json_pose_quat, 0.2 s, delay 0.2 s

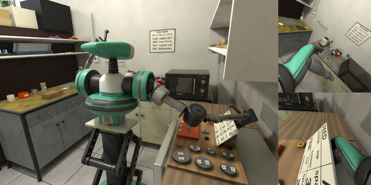R 304 -693 879, 18 50 -85, 94 -33 1, 21, tips 15 22 125, 16 73 125, 6 43 74, -10 41 66, -21 39 59. L 469 210 1399, 73 -55 -41, -59 -81 4, 96, tips 15 12 123, 21 -106 124, 4 -106 125, -13 -107 122, -28 -104 102. Base. Camera -761 -505 1409, 88 38 -28, 38 -92 -3
{"right": {"position": [0.304, -0.693, 0.879], "rotation": [0.158, -0.784, -0.556, -0.229], "gripper": 0.021, "thumb": [0.015, 0.022, 0.125], "index": [0.016, 0.073, 0.125], "middle": [0.006, 0.043, 0.074], "ring": [-0.010, 0.041, 0.066], "little": [-0.021, 0.039, 0.059]}, "left": {"position": [0.469, 0.210, 1.399], "rotation": [0.184, 0.802, -0.250, 0.511], "gripper": 0.096, "thumb": [0.015, 0.012, 0.123], "index": [0.021, -0.106, 0.124], "middle": [0.004, -0.106, 0.125], "ring": [-0.013, -0.107, 0.122], "little": [-0.028, -0.104, 0.102]}, "base": [0.000, 0.000, 0.000]}

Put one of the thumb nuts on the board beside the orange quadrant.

{"right": {"gripper": 0.012, "thumb": [0.014, 0.029, 0.125], "index": [0.015, 0.067, 0.125], "little": [-0.021, 0.040, 0.060]}}
